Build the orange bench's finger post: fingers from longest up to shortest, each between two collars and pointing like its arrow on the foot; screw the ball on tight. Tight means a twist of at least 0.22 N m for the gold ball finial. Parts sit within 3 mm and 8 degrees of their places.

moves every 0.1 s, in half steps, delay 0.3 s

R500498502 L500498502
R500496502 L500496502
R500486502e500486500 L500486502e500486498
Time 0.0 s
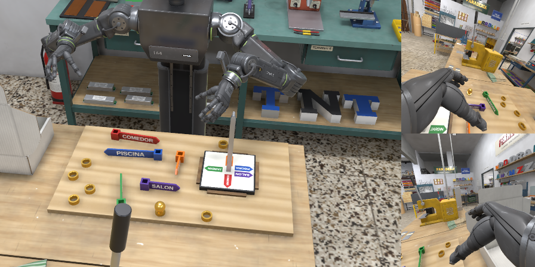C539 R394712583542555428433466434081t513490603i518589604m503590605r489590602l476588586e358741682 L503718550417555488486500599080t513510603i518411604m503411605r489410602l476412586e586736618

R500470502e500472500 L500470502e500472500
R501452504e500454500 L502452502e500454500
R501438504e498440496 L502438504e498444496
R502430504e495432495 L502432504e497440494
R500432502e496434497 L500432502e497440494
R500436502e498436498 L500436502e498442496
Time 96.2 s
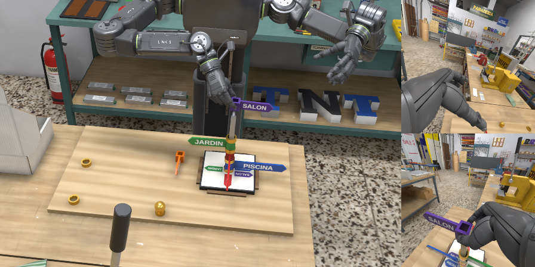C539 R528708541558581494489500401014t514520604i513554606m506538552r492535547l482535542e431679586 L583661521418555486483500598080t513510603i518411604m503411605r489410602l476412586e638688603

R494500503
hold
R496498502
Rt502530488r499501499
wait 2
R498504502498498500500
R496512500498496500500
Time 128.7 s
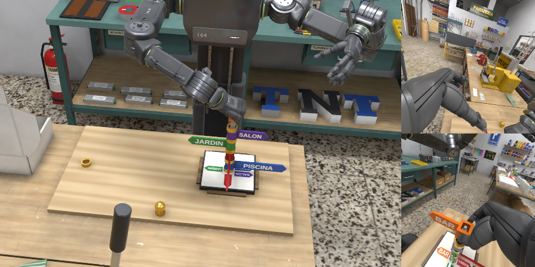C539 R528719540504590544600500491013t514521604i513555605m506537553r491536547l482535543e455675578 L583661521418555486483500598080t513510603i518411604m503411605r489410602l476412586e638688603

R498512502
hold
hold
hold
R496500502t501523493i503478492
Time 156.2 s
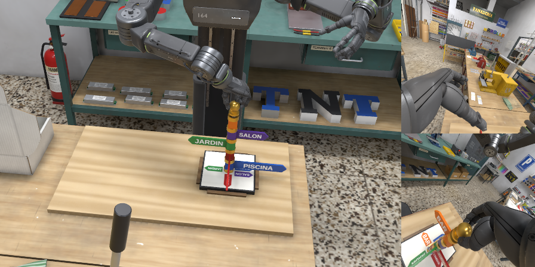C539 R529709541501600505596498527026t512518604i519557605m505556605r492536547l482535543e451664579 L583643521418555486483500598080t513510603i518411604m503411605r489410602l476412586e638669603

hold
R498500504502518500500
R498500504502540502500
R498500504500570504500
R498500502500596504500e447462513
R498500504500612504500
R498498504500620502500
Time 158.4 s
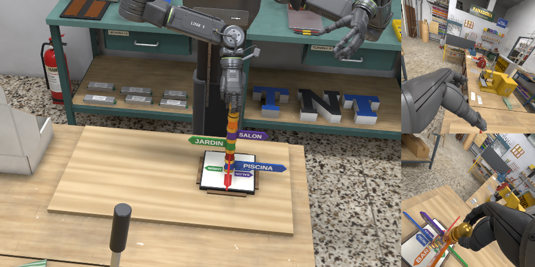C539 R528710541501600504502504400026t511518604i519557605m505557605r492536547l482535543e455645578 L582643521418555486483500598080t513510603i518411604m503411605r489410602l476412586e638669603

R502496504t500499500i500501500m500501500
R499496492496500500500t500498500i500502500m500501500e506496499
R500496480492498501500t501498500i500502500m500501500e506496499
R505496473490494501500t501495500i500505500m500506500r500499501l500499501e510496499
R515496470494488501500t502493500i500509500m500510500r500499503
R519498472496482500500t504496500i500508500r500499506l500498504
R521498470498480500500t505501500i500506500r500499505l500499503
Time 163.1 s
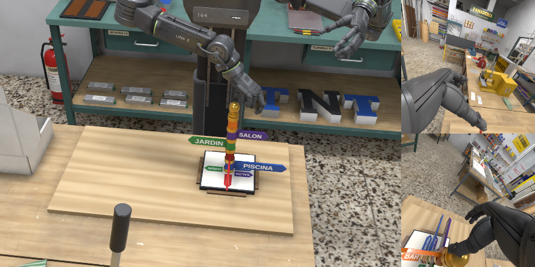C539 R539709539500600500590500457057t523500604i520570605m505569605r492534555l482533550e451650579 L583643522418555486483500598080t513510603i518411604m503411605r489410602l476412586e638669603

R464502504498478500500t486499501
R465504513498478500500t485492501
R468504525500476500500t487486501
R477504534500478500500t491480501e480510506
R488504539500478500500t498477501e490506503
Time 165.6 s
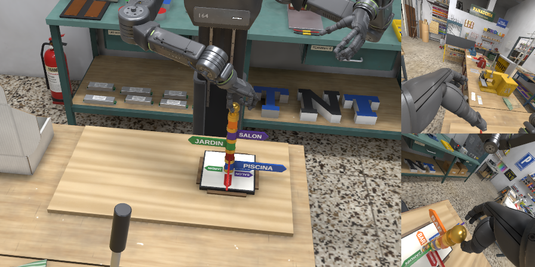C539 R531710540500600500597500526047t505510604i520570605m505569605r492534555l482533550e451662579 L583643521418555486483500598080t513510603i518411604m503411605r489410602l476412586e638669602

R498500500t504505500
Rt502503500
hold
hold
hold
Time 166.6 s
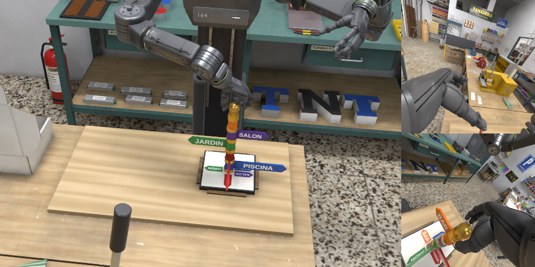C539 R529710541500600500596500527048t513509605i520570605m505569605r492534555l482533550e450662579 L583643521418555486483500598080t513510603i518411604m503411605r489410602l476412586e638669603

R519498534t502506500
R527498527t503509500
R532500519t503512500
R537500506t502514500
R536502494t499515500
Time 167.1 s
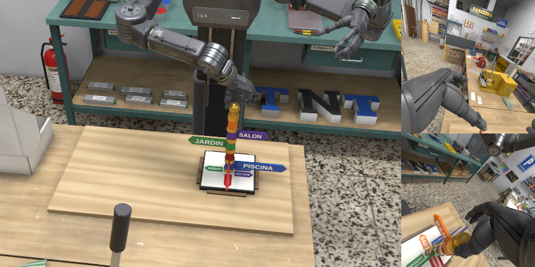C539 R532710545500600500596500527057t510500604i520570605m505569605r492534555l482533550e450662579 L582643521418555486483500599080t513510603i518411604m503411605r489410602l476412586e638669603

R528502481t496514500
R517502472t493510500
R503502470t495504500
R489498473t498496500e518498496
R480496478t500493500e506496499
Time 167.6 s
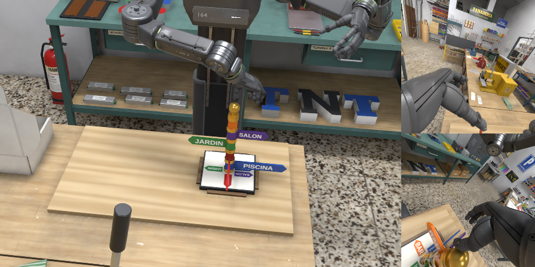C539 R539710546500600500596500527043t517514604i520570605m505569605r492534555l482533550e455662578 L583643522418555485483500598080t513510603i518411604m503411605r489410602l476412586e638669603

R472496485t500491500
R467498491t500488501
R462498500t500484501
R461500510t502481501
R462500522t504477501
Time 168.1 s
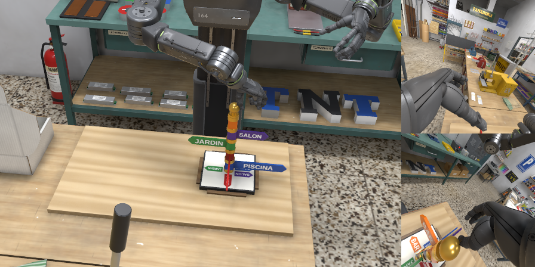C539 R538710541500600500596499528037t512520603i520570605m505569605r492534555l482533550e458662577 L583643521418555486483500598080t513510603i518411604m503411605r489410602l476412586e638669603

R469500531t507475501
R478500538t511472501
R490500541t517472500
R500500540t523474500
R512502535t529482500
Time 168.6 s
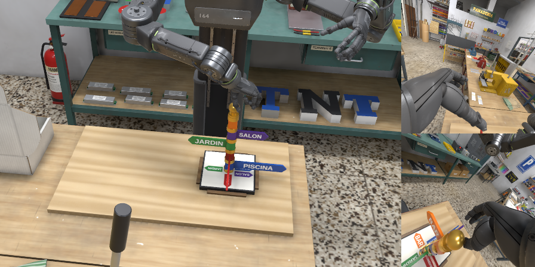C539 R534710541501600500596499528037t501520602i520570605m505569605r492534555l482533550e453662578 L584643521417555486483500598080t513510603i518411604m503411605r489410602l476412586e638669603

R524500522t517500500
R535500505t498513502
R535502490t492516502e537500492
R524502479t491514501e535498492
R514500475t493511501e532500495
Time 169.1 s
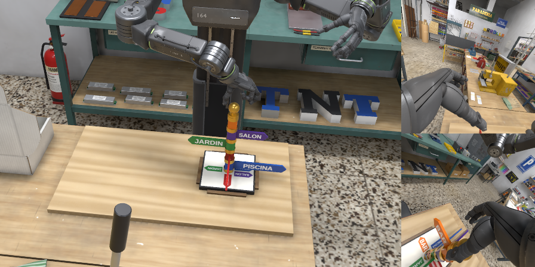C539 R534710547500600500596500528066t522491602i520570605m505569605r492534555l482533550e451662579 L581642522418555486483500599080t513510603i518411604m503411605r489410602l476412586e638669603

R503500470t488513501e528500495
R499500466t485515501
R491500467t479516500
R483500470t475515500
R473500473t471514500
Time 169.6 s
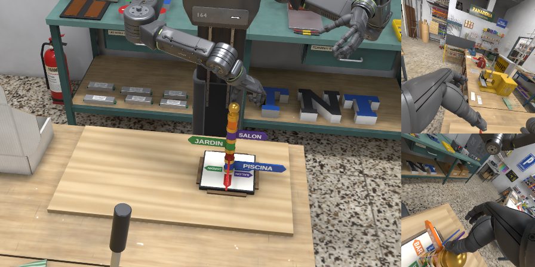C539 R538710545500600501596500527057t529500603i520570605m505569605r492534555l482533550e457662578 L582642522418555486483500599080t513510603i518411604m503411605r489410602l476412586e638669603

R466502479t469512499
R459504490t467509499
R456504500t466505498
R460506500t468499498
R467508493t472493499
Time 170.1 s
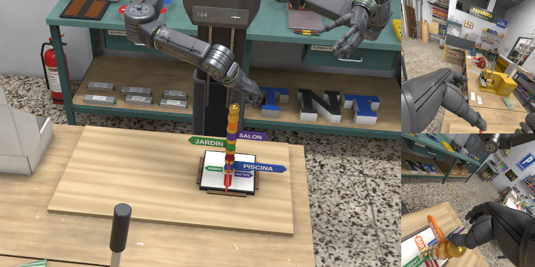C539 R535710542500600501597500526043t532514603i520570605m505569605r492534555l482533550e456662578 L583642522418555485483500598080t513510603i518411604m503411605r489410602l476412586e638670602

Rt473487499
Rt474482499
Rt474477499
Rt474473498
Rt475469497
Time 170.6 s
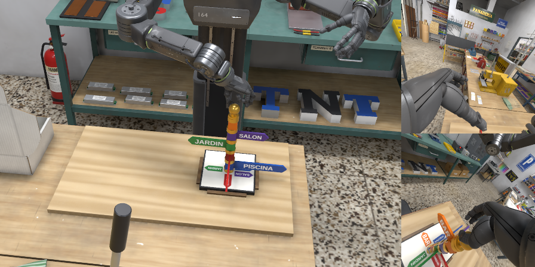C539 R530710543500600501596500527029t517528601i520570605m505569605r492534555l482533550e450663579 L583642522418555485483500598080t513510603i518411604m503411605r489410602l476412586e638670602

Rt476468496
Rt482478493
Rt512503503
Rt520512505
Rt518514505
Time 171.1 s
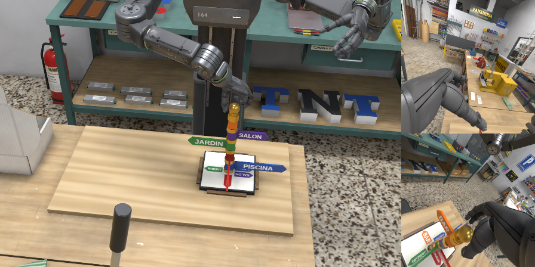C539 R528710542500600500596500527056t493501601i520570605m505569605r492534555l482533550e450663579 L583643522418555486483500598080t513510603i518411604m503411605r489410602l476412586e638670602

Rt509508501
Rt505503500
R496502498t503502500i500495500m500495500
R496502496500504500500t502505500
R494500499500506500500i500495500m500495500
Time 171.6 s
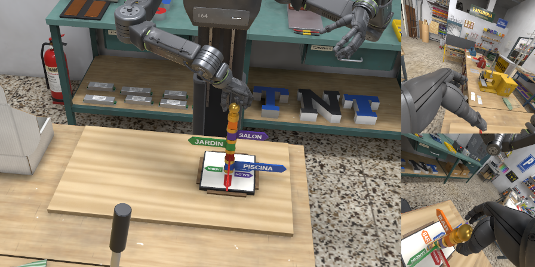C539 R528710542500600500596500527049t510508604i520570605m505569605r492534555l482533550e449663579 L583642522418555485483500598080t513510603i518411604m503411605r489410602l476412586e638669603

R494498503500508500500t500505500i500495500m500495500
R496498504500508500500t500504500i500495500m501495500
R496500504500508500500t500504500i500495500m501495500
R498500502500510500500t500504500i500496500m500495500
R498500502500510500500t500504500i500496500m500500499
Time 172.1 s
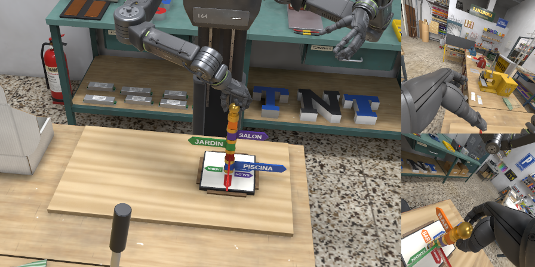C539 R528711541500600500597500525038t513513604i520564605m505563605r492534555l482533550e449663579 L583643521418555486483500598080t513510603i518411604m503411605r489410602l476412586e638670603

R496500502500512500500i500498500m500500499
R496498502500518500500t500503500m500497499
R496498502500528498500t501516496i499492498m499489497r500500498l500500499e484488504
R496498502500540498500t503525492i498487496m499485495l500500498
R496498502500550498500t503527490i498485495m499484494r500500497l501500498
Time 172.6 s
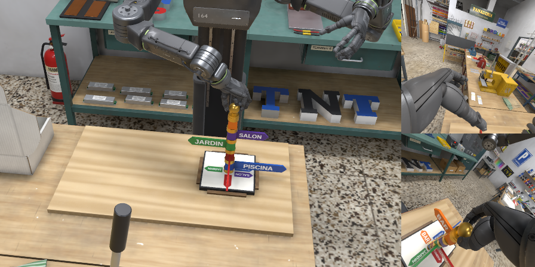C539 R528711541500600501598500519030t513517604i520559605m505560605r492534555l482533550e447663580 L583643521418555486483500598080t513510603i518411604m503411605r489410602l476412586e638670603

R496498502500558500500t504529489i498484495m500483494l501500498
R498498502500562500500t505532487i498483494m500482492r500500498l501500498e479460506
R498496502500562500500r500500498l500500498
R498496502498562498500t507532486m498481492r500500498l500500498
R496496502498562498500r500500498l500500498
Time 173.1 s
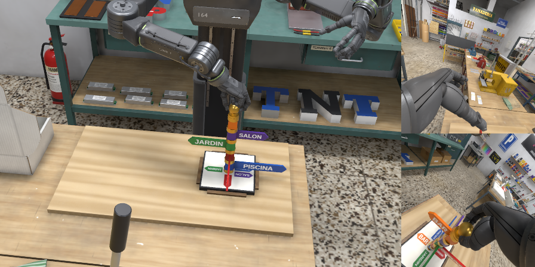C539 R528711541500600501600500493025t511520604i520557605m505559605r492534553l483533548e443659581 L583643521418555486483500598080t513510603i518411604m503411605r489410602l476412586e638669603

R496496500500564498500e502456502
R496496500500564500500t508532486r500500498l500501498
R496496500500564500500
R496496500500564500500
R496496502500564500500r499501499l500501499
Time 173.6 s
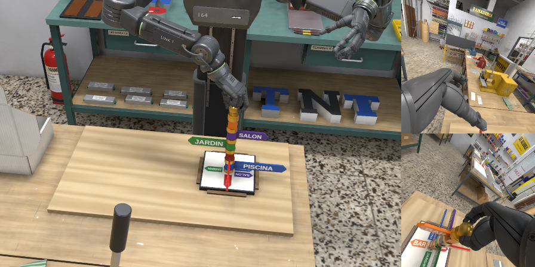C539 R528711541500600500589500453025t511521604i521557605m505559605r492534550l482533545e440651582 L583643521418555486483500598080t513510603i518411604m503411605r489410602l476412586e638669603

R496496502498564500500
R496496502498564500500
R496496502498564500500e535500488
R496496502500564500500t508532486i496483494r500501499
R494496503500564500500
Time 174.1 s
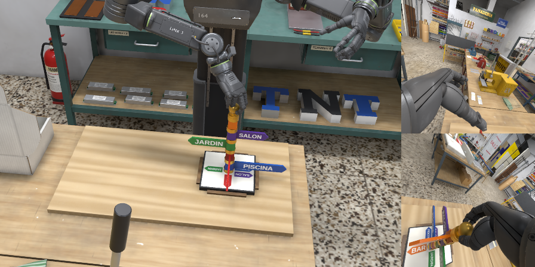C539 R528711541500600500562500422025t511521604i521557605m505559605r492534548l482535543e443648581 L583643521418555486483500598080t513510603i518411604m503411605r489410602l476412586e638669603

R494496503500558500500
R494496503498540500500
hold
hold
hold
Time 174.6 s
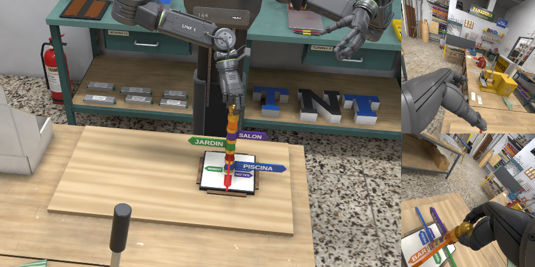C539 R528711541500600500526500403025t511521604i520558605m505559605r491535547l482535543e449648579 L583643521418555486483500598080t513510603i518411604m503411605r489410602l476412586e638669603

hold
R494496503500502500500
R496498504500500500500
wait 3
R494498503500500500500t507523492i499487496m500487495r500501500
R494496503500498500500t502507499i500496499m500496499r500501500
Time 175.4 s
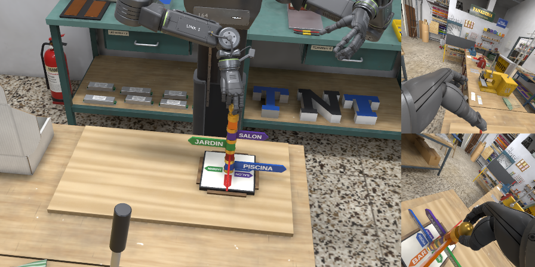C539 R528711541500600499517499401025t511521604i519558605m505559605r491535547l482535543e451648579 L583643521418555486483500598080t513510603i518411604m503411605r489410602l476412586e638669603

R494496503500496500500t500499500i500501500m500501500r500499500
R494496503500490500500t500499500i499502500r500499500
R494498503500472500500t500499500i499502500m500502500
R496498502500450500500t500498500i499502500m500502500
R496500504502418500500t500493500i500506500m500506500r500500501l500500501e459498512
R498500504502392500500t500491500i500509500m500507500r500499503l500499503
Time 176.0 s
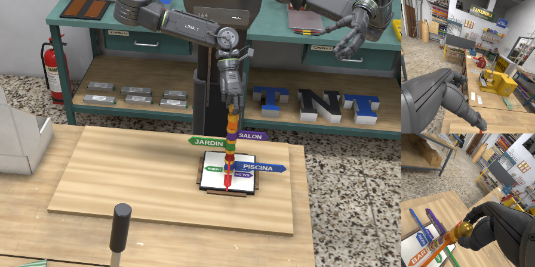C539 R528711541500600499520499402030t512518604i520560605m505561605r492535547l482535543e450648579 L583643521418555486483500598080t513510603i518411604m503411605r489410602l476412586e638669603

R496498502500376500500t501494500i500507500m500505500
R498496500498370498500i500502500r500499505l500499504
R498494498498368496500t501500500r500500504
R500494498499368494500
R502494502499394492500r500500502l500500501
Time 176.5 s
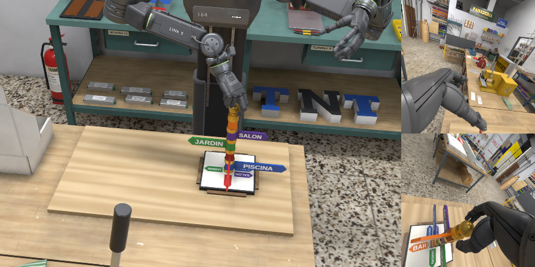C539 R527712542498600501572502431046t512510604i520569605m505568605r492534550l482534546e443648581 L583643521418555486483500599080t513510603i518411604m503411605r489410602l476412586e639669603

R502496504499430492500r500500502l500500501
hold
Rl501500501
Rl501499501
Rl501500501
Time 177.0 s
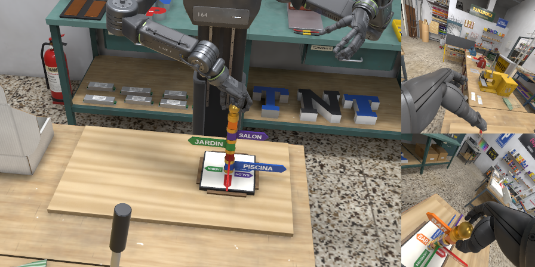C539 R528711541500600501600500494045t513510604i520568605m505568605r492534555l482533548e443657581 L583643521418555486483500598080t513510603i518411604m503411605r489410602l476412586e639669603

Rl500500501
hold
hold
hold
R496500502
R494500503500500502500
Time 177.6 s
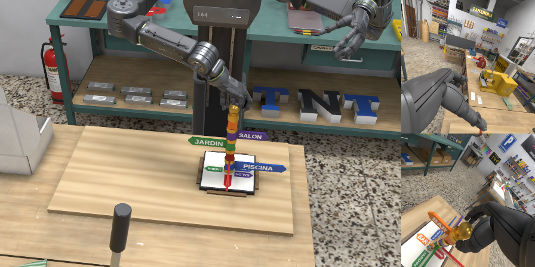C539 R528711541501600500600499498045t513510604i520568605m505568605r492534555l482533550e443658581 L583643521418555486483500598080t513510603i518411604m503411605r489410602l476412586e639669603

hold
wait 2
R500496504500502500500t500502500i500499500m500499500
R503496506500506500500t500505500i500495500m500495500
R503496506500508500500t500505500
R501498506500510500500t500505500i500495500m500495500
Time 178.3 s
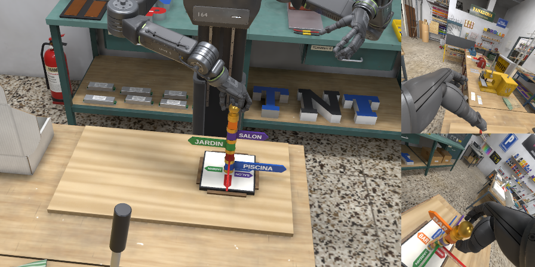C539 R528711541500600501600500497045t513510604i520568605m505568605r492534555l482533550e443658581 L583643521418555486483500598080t513510603i518411604m503411605r489410602l476412586e639669603

R500498504498510498500t500504500i500495500m500495500
R498498504500510498500t500504500i500495500m500495500
R498498504500508500500t500504500i500496500m500495500
R498498502500510500500t500499500i500496500
R498498502500516500500i500495500m500499499
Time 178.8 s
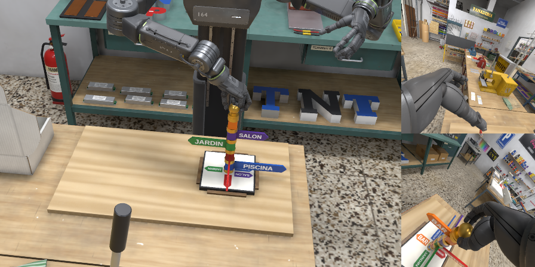C539 R528711541500600500600500492032t513516604i520561605m505561605r492534555l482533550e443657581 L583643521418555486483500598080t513510603i518411604m503411605r489410602l476412586e639669603

R498498502500524500500t501508498i500497499m500496498
R496498502500536500500t502523494i499492498m500490496r500500498l500500498e494468503
R496498502500548500500t503533489i498486495m500484494
R496496502498556500500t503525492i498489496m499486495r500500497l501500498
R498496502498560500500t504526492i498487496m499484494l501501498
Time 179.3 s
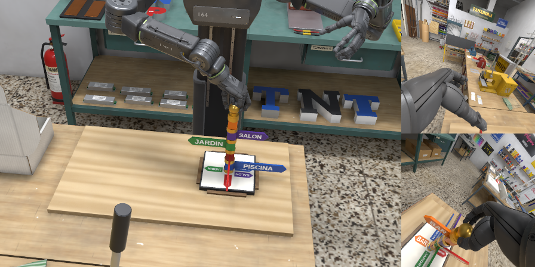C539 R528711541500600501598500482028t512517604i520557605m505559605r492534555l482533550e442656581 L583643521418555486483500598080t513510603i518411604m503411605r489410602l476412586e639669603

R498496500500562500500t507529489i498486495m499482492r500500498
R498496500500560498500t509532487i498485495m499480492r500500498l500500498
R496496500500552498500t512534486i497485495m498479491r500500498l500500498
R496496500498540498500r500500498
R496496500498530500500t514534486r500500498l500500498
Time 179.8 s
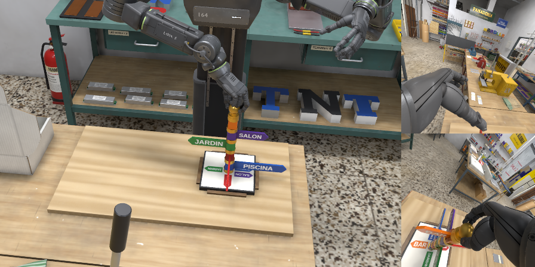C539 R529711542500600501585501448024t506520604i521555604m507559605r492534552l482534547e442647582 L583643521418555486483500598080t513510603i518411604m503411605r489410602l476412586e638669603

R496496498498526500500e512492497
R496498502500494500500
Rt514534485i497484494r500501499l500501499
hold
hold
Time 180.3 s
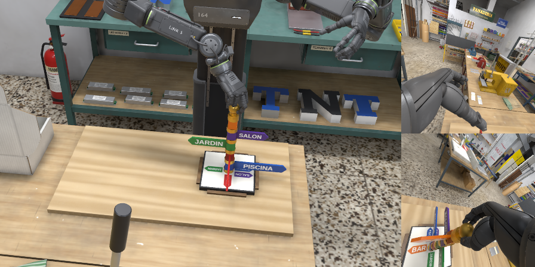C539 R529711541501600500571500429024t507520604i521555605m504559605r492534549l482534544e443645582 L583643521418555486483500598080t513510603i518411604m503411605r489410602l476412586e638669603

hold
R498498504500498500500t508522494i498490497m501487496
R498498504500496500500t501504500i499498500m500498500
R498498504500494500500t500499500i500501500m500501500
R498500504500490500500t500499500i500501500
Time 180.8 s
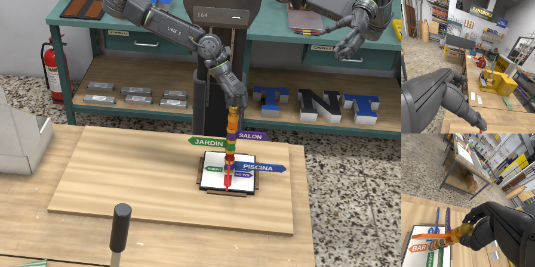C539 R529711541501600500576500435024t509520604i521555605m504559605r492535548l482535543e443644582 L583643521418555486483500598080t513510603i518411604m503411605r489410602l476412586e638669603

R496500504500476500500t501499499i500502499m500501499
R496500502500456500500t501498500i500502500m500502500
R496500502498426500500t502493500i500508500m500507500r500500502l500500501
R498498502498408498500t502492500i499509500m501509499
R498498502498422496500t502494500m501506499r500499505l500498504
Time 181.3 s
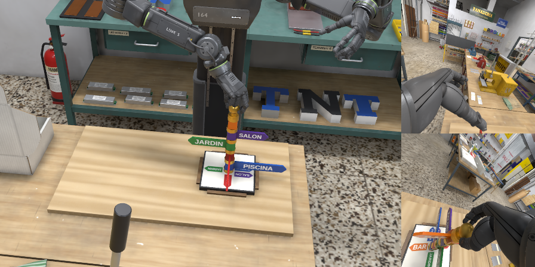C539 R529711542500600501581500441030t509517604i521558605m504561606r492535548l482535543e443644582 L583643521418555486483500598080t513510603i518411604m503411605r489410602l476412586e638669603

R498498502500450496500t502498500i499504500m501501500l500499503
R498498504r500500503
Rr500500503l501500503
hold
hold
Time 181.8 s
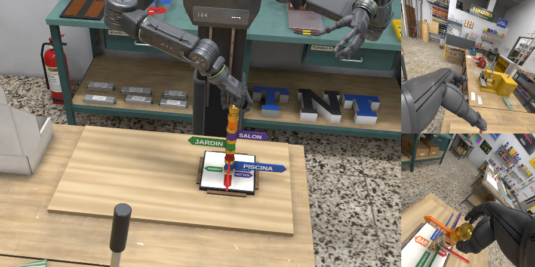C539 R528711541501600501598499483045t512510604i520568605m505569605r492534553l482533547e442654581 L583643521418555486483500598080t513510603i518411604m503411605r489410602l476412586e638669603

R496496500500502500500t501503500i500497500m500497499
R496496498500504500500t501506500i500495500m500495499
R496496498500508500500m500495500
R496496500498508500500t500504500i500495500m500496500
R498498502498510500500t500503500i500495500m500496500
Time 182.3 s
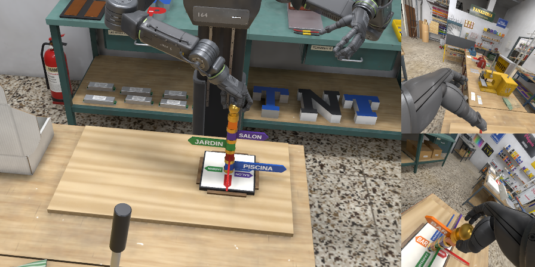C539 R528711542501600501599499484042t512512604i520567605m505567605r492534555l483533550e442654581 L583643521418555486483500598080t513510603i518411604m503411605r489410602l476412586e639669603

R498498502500510500500t500503500m500496500
R498498502500510500500t500503500i500496500m500496500
R498498502500510500500t500499500i500496500m500501500
R498498502500514500500i500500501m501500500
R496498502500522500500t501514497i499495498m500494498r500500499
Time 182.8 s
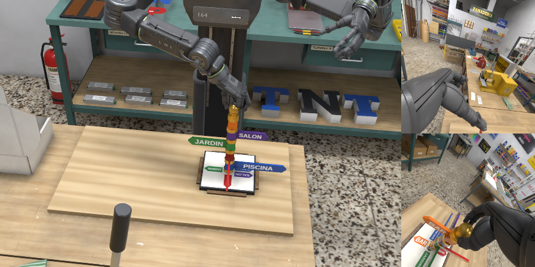C539 R528711541501600500598499479030t513517604i520559605m505560605r492534555l483533550e442653581 L583643521418555486483500598080t513510603i518411604m503411605r489410602l476412586e639669603

R496498504500536500500t502525493i498489496m500488496r500500497l500500498
R496498504500546500500t502522494i499489497
R498498504500554500500t503523493i498488497m499488496l500500498e512452501
R498498502500558500500t505525492i498487496m499486495r500500498l500500498
R498498502500560498500t507529489i498486495m499485494r500500498
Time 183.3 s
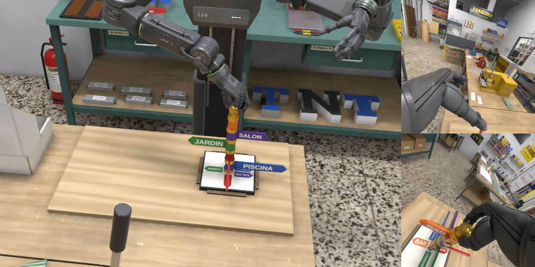C539 R528711541500600501594500465027t511519604i520558605m506559605r492534554l482533549e441650582 L583643521418555486483500598080t513510603i518411604m503411605r489410602l476412586e639669603

R496498500500562498500t510532487i498485495m499483493r499500498l500500498
R496496500500562498500t512533487i497485495m498482493r499500498
R496496500500560500500t514533486r500500498l500501498
R496496500500550500500t515532486m498481492r500501498e521494494
R496496500500540500500
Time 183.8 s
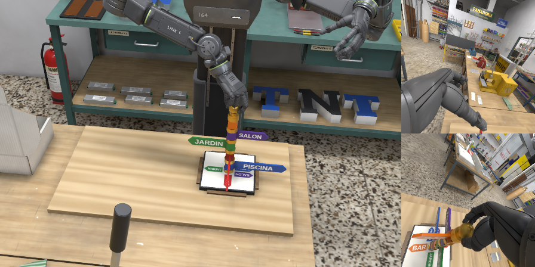C539 R528711541501600501574500433024t505521603i521556604m506560605r492533551l482533546e443643582 L583643521418555486483500598080t513510603i518411604m503411605r489410602l476412586e638669603

R496496500500530500500t516532486i496484494r500501499l500501498
R496496500500526500500
R496496500500524500500
R496496502500522500500t516533485r500501499
hold
